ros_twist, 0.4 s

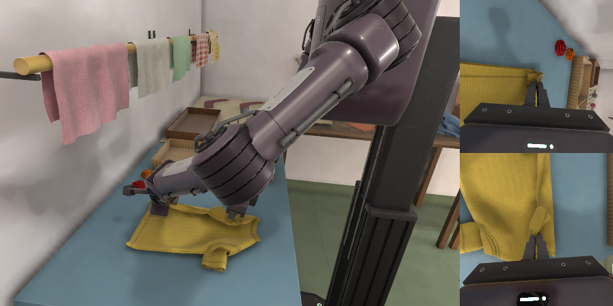R 291 67 62, 21 -33 -92, -4 -94 33, 3. L 523 18 30, 34 -65 -68, 5 -71 71, 3. Base. Camera 217 747 547, 12 -91 -40, -99 -16 6

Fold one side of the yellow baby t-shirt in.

right_twist: {linear: {x: 0.007, y: -0.052, z: 0.049}, angular: {x: 0.14, y: 0.08, z: 0.20}}
right_gripper: {position: 0.001}
left_twist: {linear: {x: 0.000, y: 0.000, z: 0.000}, angular: {x: 0.00, y: 0.00, z: 0.00}}
left_gripper: {position: 0.001}
cmd_vel: {linear: {x: 0.000, y: 0.000}, angular: {z: 0.000}}
